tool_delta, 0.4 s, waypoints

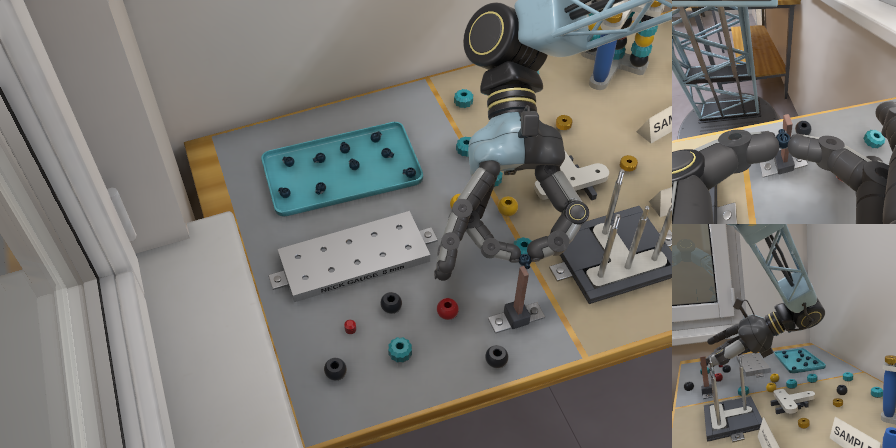R 161 836 597, 0 43 -90, -100 0 0, 7, tips 0 -17 158, 30 95 176, 0 14 161, -30 95 176. Base. Camera 1715, -6 78 62, 100 8 0

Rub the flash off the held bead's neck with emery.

R499501508501497499493t500509494i500500500m500484491r500500500 B500500500
